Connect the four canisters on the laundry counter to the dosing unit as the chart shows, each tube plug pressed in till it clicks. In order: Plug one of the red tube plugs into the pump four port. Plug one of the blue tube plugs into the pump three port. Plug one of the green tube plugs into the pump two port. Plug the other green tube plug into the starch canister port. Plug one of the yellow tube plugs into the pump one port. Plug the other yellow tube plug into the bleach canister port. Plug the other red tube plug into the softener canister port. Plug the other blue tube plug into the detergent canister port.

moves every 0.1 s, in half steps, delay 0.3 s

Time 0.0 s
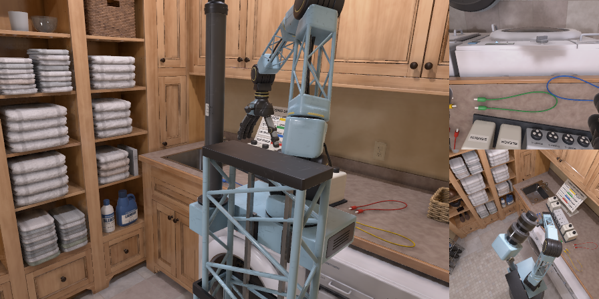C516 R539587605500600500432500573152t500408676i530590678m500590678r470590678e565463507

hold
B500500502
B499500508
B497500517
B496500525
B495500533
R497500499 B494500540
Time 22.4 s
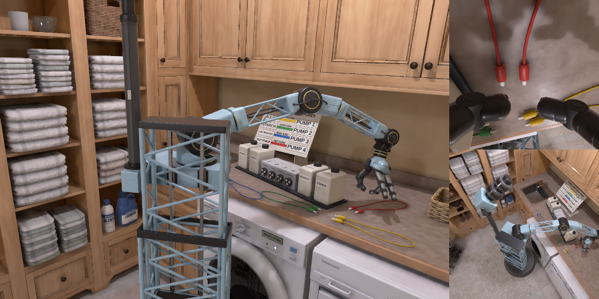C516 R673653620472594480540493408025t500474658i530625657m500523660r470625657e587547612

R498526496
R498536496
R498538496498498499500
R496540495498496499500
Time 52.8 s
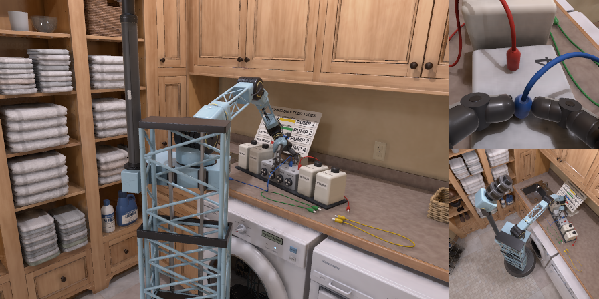C516 R597646701529558423408495462018t500477657i530600675m500519660r470603673e531540671

R500498500t500502500i500511491m500499500r500507495
R498490508i500508493r500511491
R495482516i500508493r500512490
R490474524i500505496r500508493
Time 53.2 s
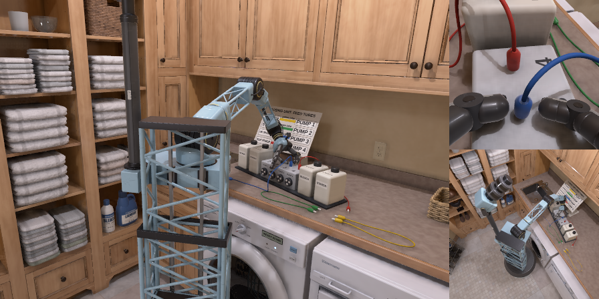C516 R597646701529557423408495462028t500473657i530617663m500524660r470613666e531540671

R488468528500498500500i500504496r500504497
R489464522508494498500i500502498
R495464509516492496500
R500458488521488496500
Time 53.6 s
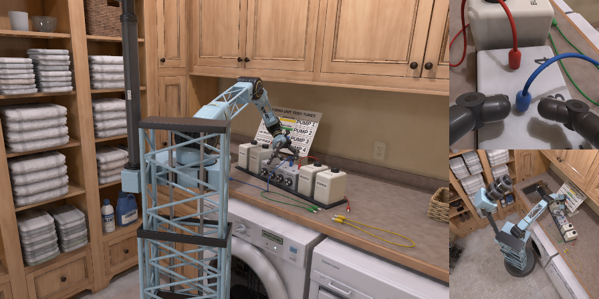C516 R595640706529558424408495461026t500475657i530623658m500524660r470624658e529539672

R503456476524486496500
R502458462525486497500
R501464444524488498500
R502470431523488497500
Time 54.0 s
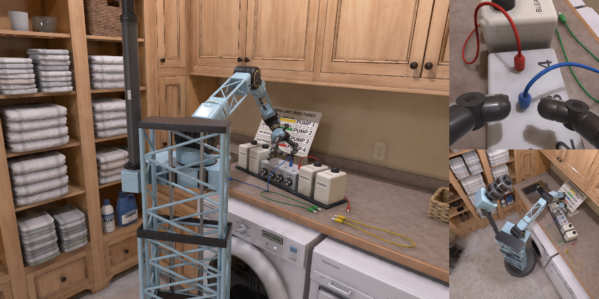C516 R595632705538566435412505453026t500475658i530625657m500524660r470624658e526520665

R503476418522488499500
R501482402521488501500
R499488390518488501500
R497500381517488503500
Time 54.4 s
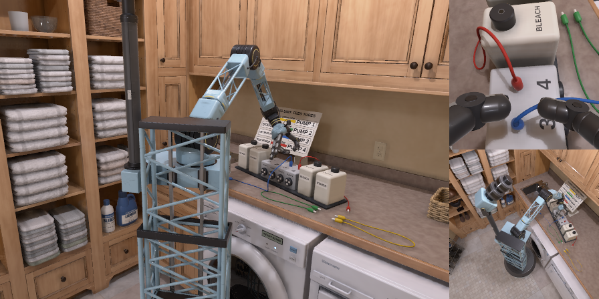C516 R596626691545575452417516447026t500475658i530625657m500524660r470624658e522497650

R496510379515490502500
R498520380514490504500
R500530381510490506500
R500540383508490510500
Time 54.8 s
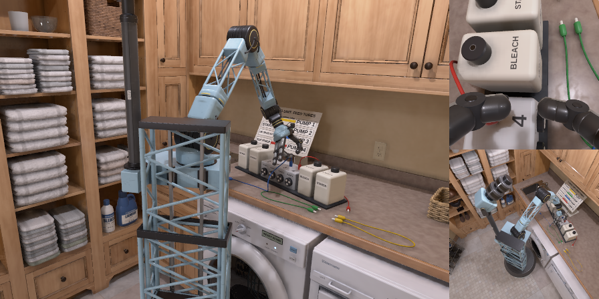C516 R595626667549580466422523442025t500475658i530625657m500524660r470624658e518480633

R504552388507492511500
R509562396504492512500
R515572406501492514500
R521584419498492520500
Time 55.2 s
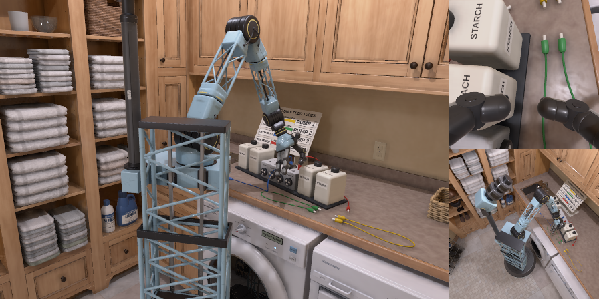C516 R595635642547585476425523438025t500475658i530625657m500524660r470624658e519475624

R527586432494494525500
R528574454492494525500e599548476
R525560473490496524500e589546472
R516542489490498524500e576538467
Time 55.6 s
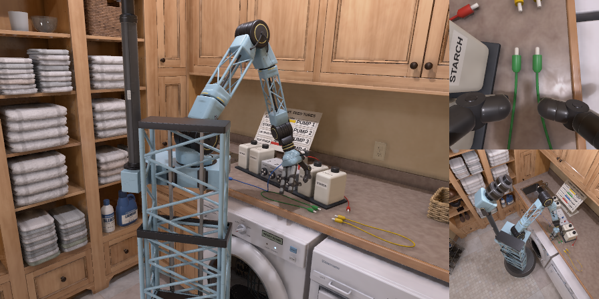C516 R599652624536590477426512433025t500475658i530625657m500524660r470624658e534483623

R510526495491498523500e563530461
R505512496494498513500e538516472
hold
hold
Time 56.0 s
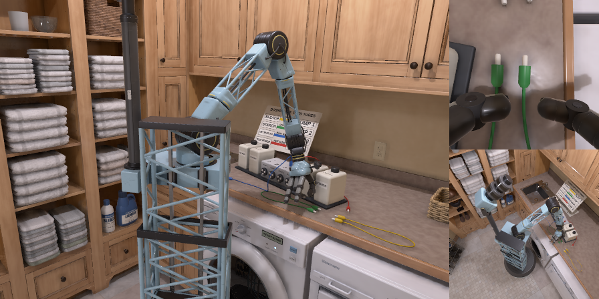C516 R603662620520593470428494431025t500475658i530625657m500524660r470624658e550491617

hold
R501502498
R500510500
R496522502
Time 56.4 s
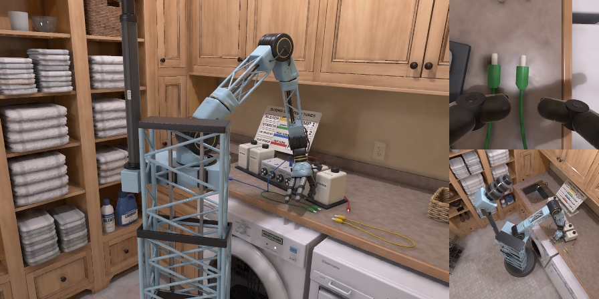C516 R602663619519594470428492431025t500475658i530625657m500524660r470624658e552492615

R496530502
R496532502
R497532501
R497530501
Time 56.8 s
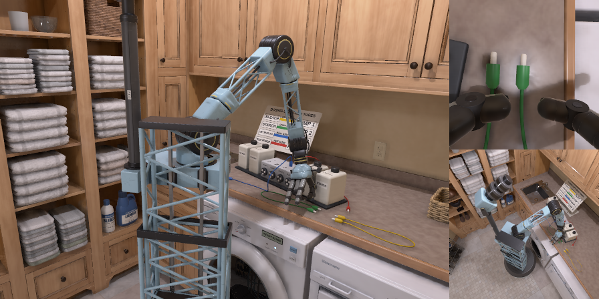C516 R602667620518594470428492431025t500475658i530625657m500524660r470624658e553495618

R497528501
R498524499
R500518500
R500514500
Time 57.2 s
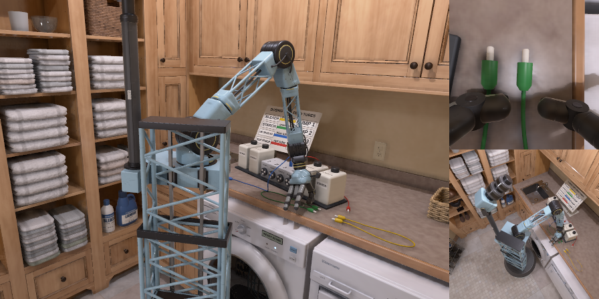C516 R602674620518594470428492431025t500475658i530625657m500524660r470624658e555500622

R505510496
R510506487
R514502485t500499501
R515502483
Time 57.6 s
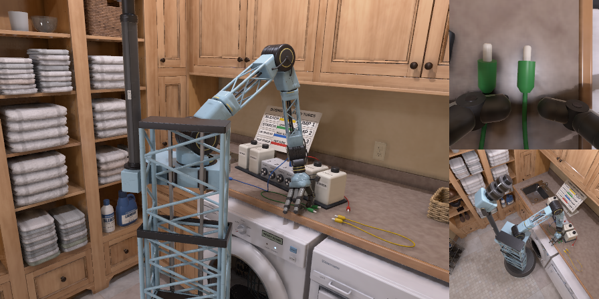C516 R602677620519594470428492431025t500475657i530625657m500524660r470624658e557503624

R514502485
R514504485
R511504490t500499502
R506506494
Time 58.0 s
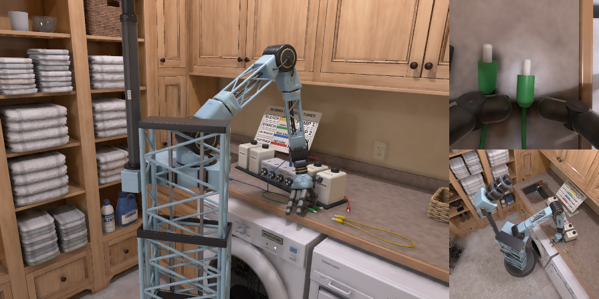C516 R605677617519594470428493431025t500475657i530625657m500524660r470624658e558503622

R502508497
R501508498499500502500t500500502m500499501
Rt500503501m500496500
Rt500503501m500495500
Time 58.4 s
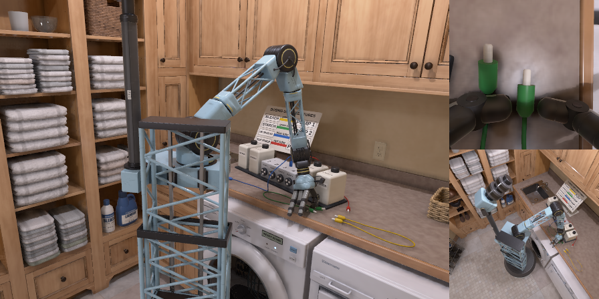C516 R606677616519594471428493431024t500476657i530625657m500524660r470624658e559503622

Rt500503501m500495500
R499508495t500503501m500495500
Rm500495500
Rt500503501m500495500
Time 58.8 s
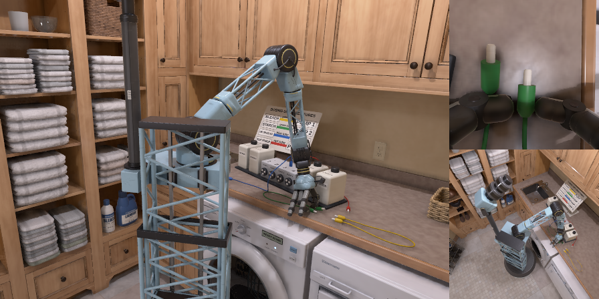C516 R606677616519594471428493431018t500478657i530625657m500519660r470624658e559503621

Rt500501500m500497498
Rt500507497i500495504m500487493r500498502
Rt500513494i500493506m500479487r500494505
R498508496t500515493i500493506m500476485r500491507
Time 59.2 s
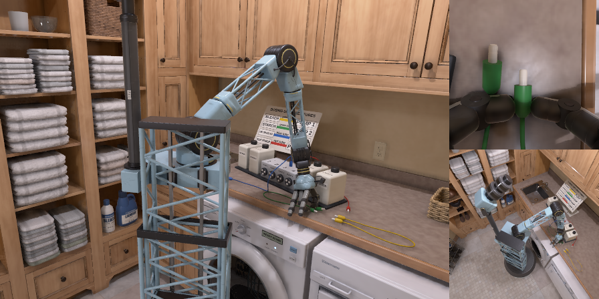C516 R606677616519594471428493431013t500479657i530625657m500516660r470624658e559503621

R498508496i500492506r500491507
R498510496t500515493i500492506m500477486r500492506
Ri500492506r500492505
Ri500492505r500492505
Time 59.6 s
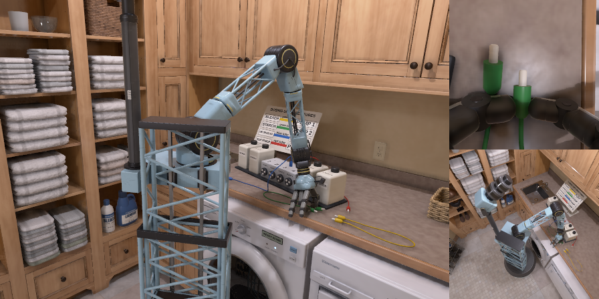C516 R606677616519594471428493431010t500480656i530617663m500514659r470615665e559503621

Ri500492505r500492505
Rt500515493i500492505r500492505
R500500500500500500500i500492505r500493504
R499494497
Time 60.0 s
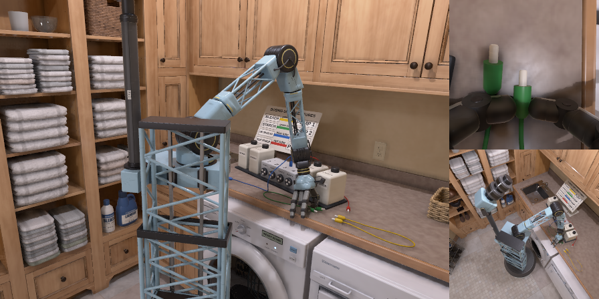C516 R606677616519594471428493431010t500480656i530607670m500514659r470606671e559503621

R498488496496500502500
R498476496t500513494i500498501m500479488r500497501
R500466500500500500500t500509496i500497501m500484492r500496502
R502462497505504496500t500507497m500488494r500496502
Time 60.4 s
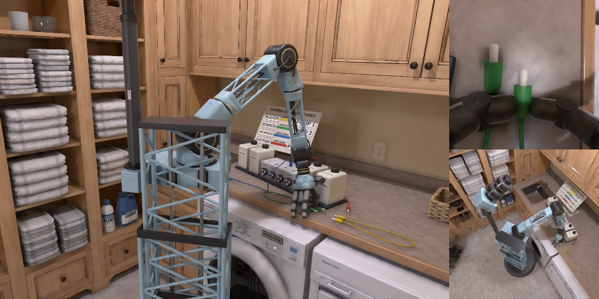C516 R606676615519594471428493431010t500481657i530600675m500514659r470600675e559502620

R502462497510506495500r500497501
R485452510511508493500i500498501
R464436525512510491500
R439424543512512491500t500508496m500486493
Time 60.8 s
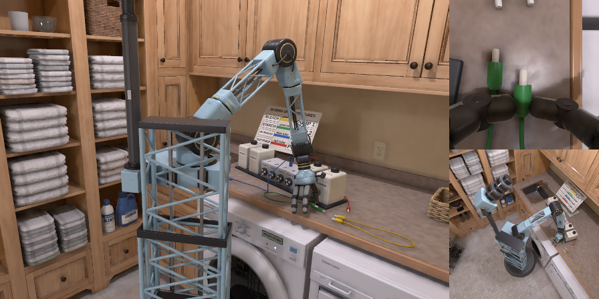C516 R606668615520594474427497432010t500480657i530597676m500514660r470595676e555495616

R425422551512514491500t500510495i500499500m500484491
R416426554512516491500t500512494m500482489
R411432558513516494500t500513493m500479487
R407438561513518494500t500514492m500477486
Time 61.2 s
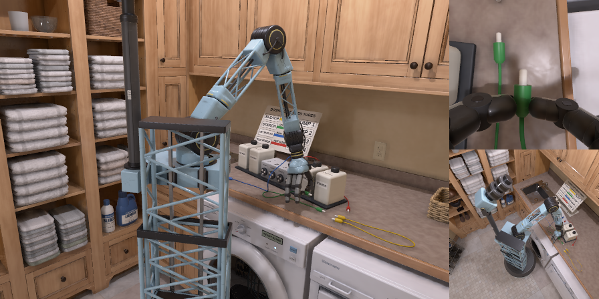C516 R595653623525595481421509439010t500480657i530595677m500514660r470594676e538481615

R407444558513520494500t500515491m500475484
R404448561510522495500
R403450563512524496500
R405454564512526496500
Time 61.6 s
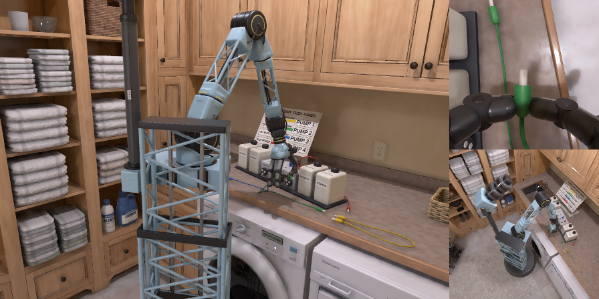C516 R576639636529595487415519452010t500481657i530595676m500514660r470594676e517469613

R403456563512528496500
R403458568512530496500
R403460568514532497500
R403462568513536498500
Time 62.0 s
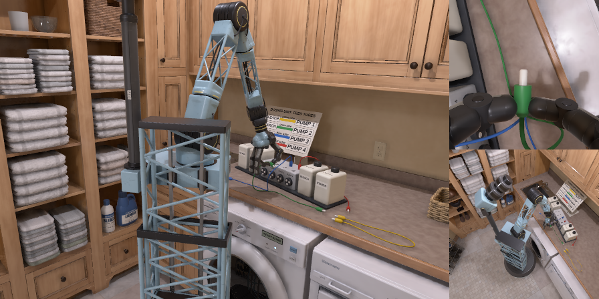C516 R555628650531595490408527471010t500481657i530595676m500514660r470594676e501463610

R404464570513538498500
R405466571513542498500
R407466572513546498500
R412468573513550498500
